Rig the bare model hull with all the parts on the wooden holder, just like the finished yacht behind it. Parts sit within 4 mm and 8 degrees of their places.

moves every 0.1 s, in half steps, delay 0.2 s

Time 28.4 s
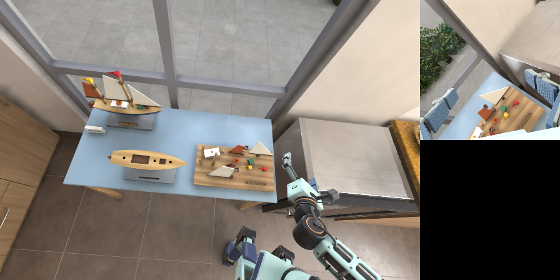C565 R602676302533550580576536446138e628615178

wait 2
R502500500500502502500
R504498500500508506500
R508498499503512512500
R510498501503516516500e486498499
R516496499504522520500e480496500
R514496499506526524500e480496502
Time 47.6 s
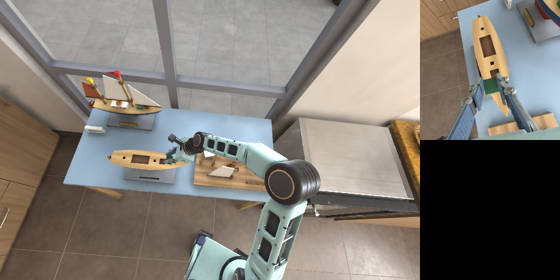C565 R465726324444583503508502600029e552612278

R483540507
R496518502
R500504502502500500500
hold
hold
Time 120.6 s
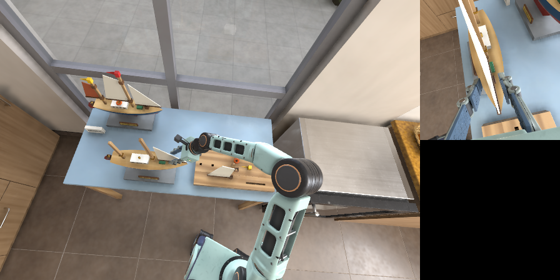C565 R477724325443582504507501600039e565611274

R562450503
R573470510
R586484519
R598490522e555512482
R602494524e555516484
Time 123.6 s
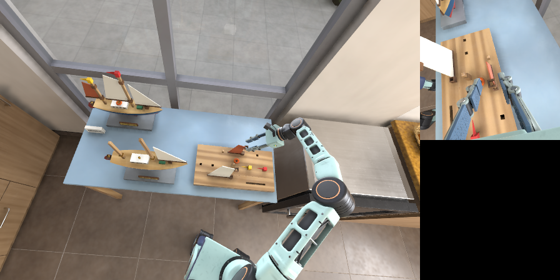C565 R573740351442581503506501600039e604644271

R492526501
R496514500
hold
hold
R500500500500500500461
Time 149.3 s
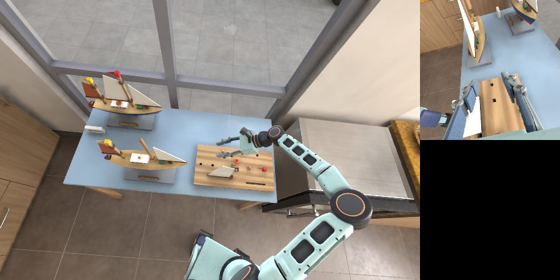C565 R536725337424565501502500600054e612639260

R583564506500498502500
R583566506
R583570504
R573568504500500500500
R559566505e501564510
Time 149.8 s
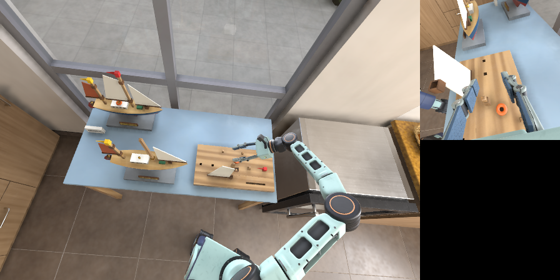C565 R560743338423564501501500600054e616655261

R538558503e500556506
R516540501e498534506
R506522502
hold
R500500500
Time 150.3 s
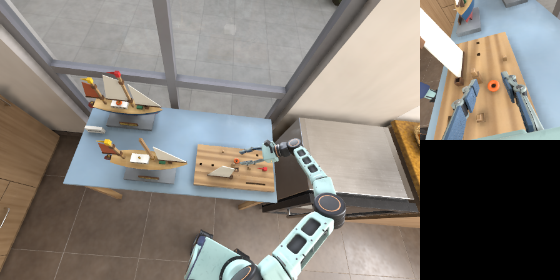C565 R568756339422563501501500600054e616668263

hold
R498502500
R494516500
R486532501
R482540501
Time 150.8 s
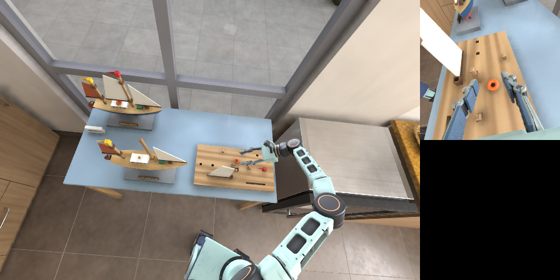C565 R568757339423564501501500600053e616668263

R482540499
R488532499
R492524501
R496512500
hold
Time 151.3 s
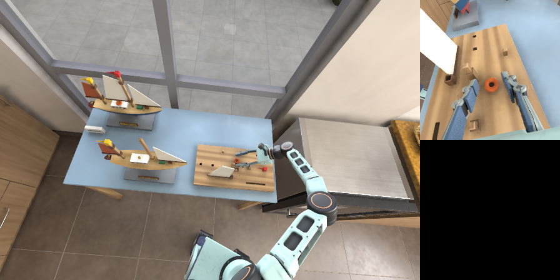C565 R564767339423563501501500600054e614674265

hold
hold
R500500500500498500460
R500500500500498500460
R498500500500500500460
R498500500500500500460
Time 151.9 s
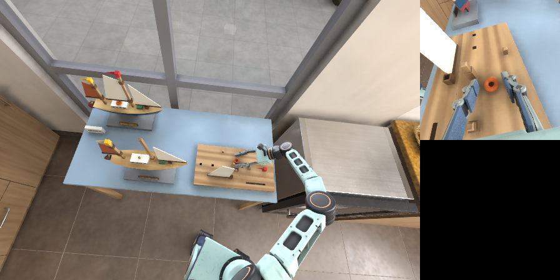C565 R564767339423564500500500600045e613674265

R500500500500500500467
hold
hold
hold
R498482500
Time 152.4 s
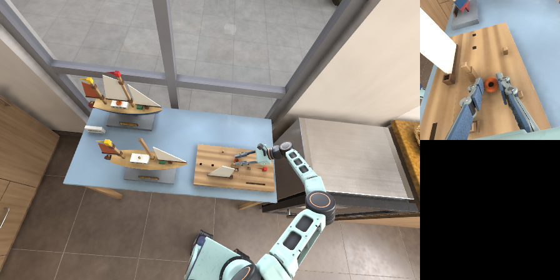C565 R564767339423564500501500600031e613674265

R496464502
R487454507500502500500
R475454508
R461452511500502502500
R449450514500504502500e498464500
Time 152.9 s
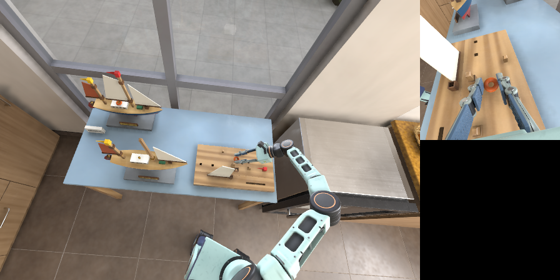C565 R561758340423564501502500600031e614667265

R433446513500506502500e496460502
R422444508500506500500e494454502
R414444503500506500500e492450501
R411444497500506502500
R411446489500508502500
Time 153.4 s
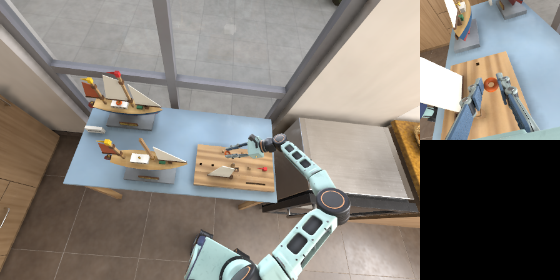C565 R542744343423564504506501600031e613655265

R414446481500508502500
R413446471500508502500
R415448466500508502500
R415452463500508502500
R417454458500508502500e485452489
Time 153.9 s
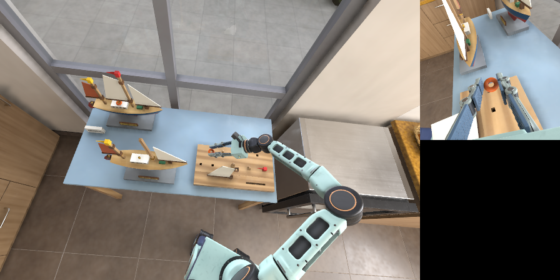C565 R518729336423563511514501599031e609639263

R418456456500508502500e481454491
R418456454500508502500e477452494
R416458450500510500500e472452496
R416462450500510500500
R414466449500510502500
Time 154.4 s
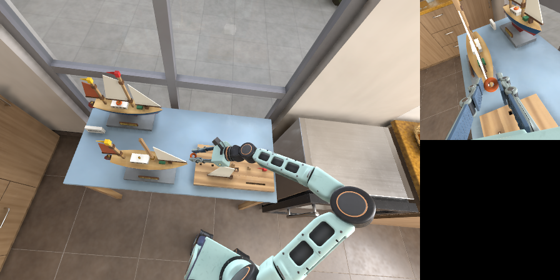C565 R496717323424563517523501597031e603625261

R414470449500510502500
R412476451500510502500
R408482451500512502500
R406492457500516502500
R405500463500520502500
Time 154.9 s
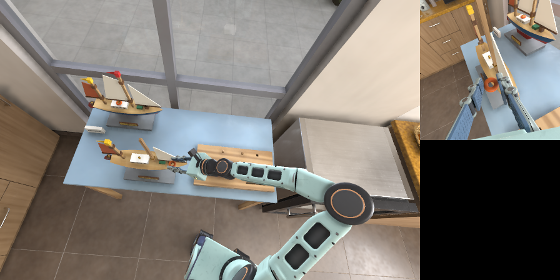C565 R472710309426562525533501594031e589614264

R404512479500524502500
R403520495500530500500e372498550
R415524515500534500500e367502540
R428524528500536498500e378512534
R437526539498538498500e388522529
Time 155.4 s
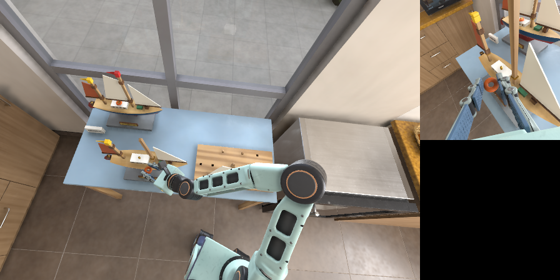C565 R447714305434562543555501583031e559612276

R445526546498538498500
R452524550500536498500
R456526552500536498500
R460528551498534498500
R468530549498530500500
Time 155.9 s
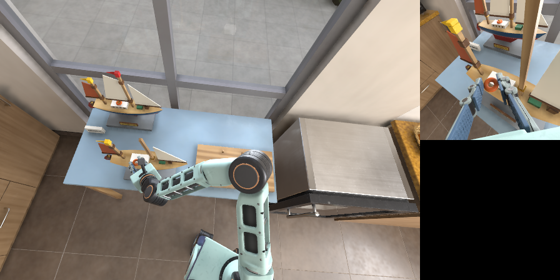C565 R432721317454564562581501559031e531620282

R487536539500522500500
R504542526500512500500
R513540517
R515532511
R510518505
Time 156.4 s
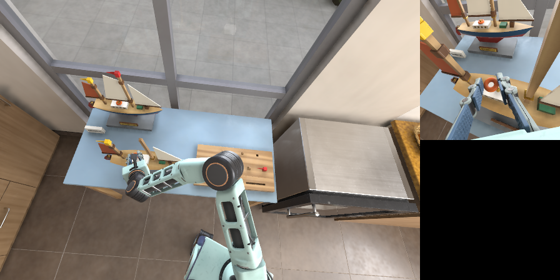C565 R429732326466565568590501544031e521631285

hold
hold
hold
R500508500
R500518502502500500500
R500520502
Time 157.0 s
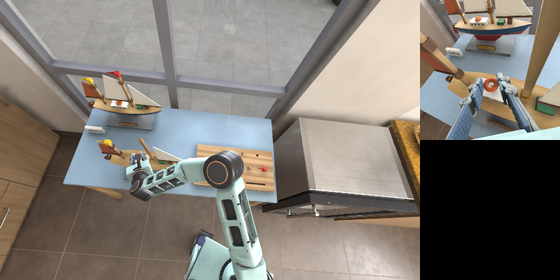C565 R430735326466565568590501545031e521632286

R500518500
R500518500
R500518500
R500514500
hold
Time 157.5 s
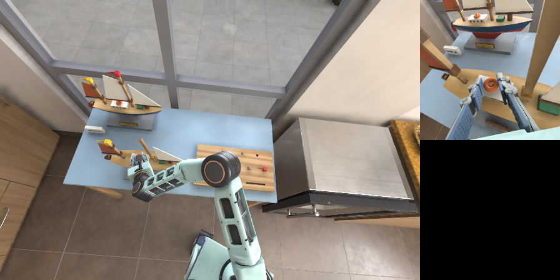C565 R430740327466565568590500544031e520637288

hold
hold
R500498498500500500513
hold
R500500500
hold
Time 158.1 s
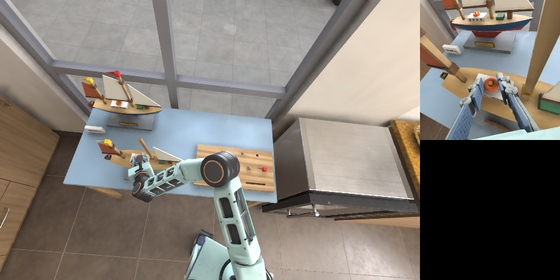C565 R430740326466565568590500544041e520637288

hold
hold
R503480492
R507460485
R510446479
R512440477500500500495
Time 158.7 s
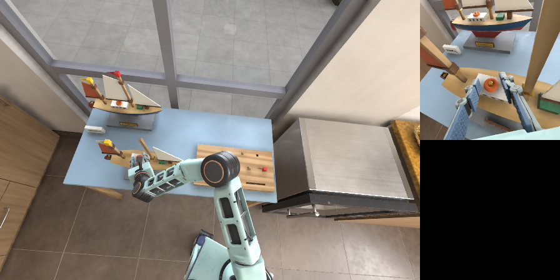C565 R430737325466564568589500545045e521633287

R514440469500494498500
R517442461498484498500
R526444454498476500500
R534446449498470500500
R540450451498464498500
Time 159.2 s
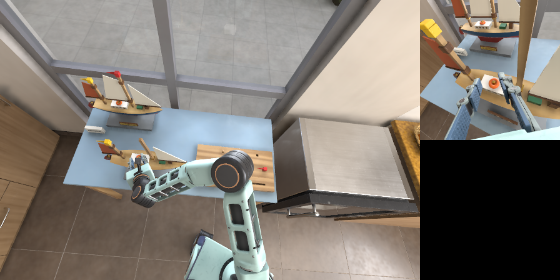C565 R435722317461565565586500552040e531618280

R547458458498464498500
R560464469498464498500
R573470478498464498500
R588478491498466498500
R597484505498470500500
